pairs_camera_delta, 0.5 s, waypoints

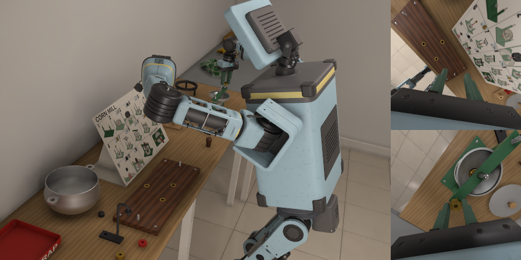R 160 -256 2303, -11 88 46, -82 19 -54, 29. L -147 -51 1651, -11 87 48, -35 -48 80, 39. Base. Camera 1020, 10 -88 -47

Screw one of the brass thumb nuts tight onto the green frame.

R: position x=-1 y=+7 z=+4 grip=-28 | base forward=+0 left=+0 turn_left=+0.0
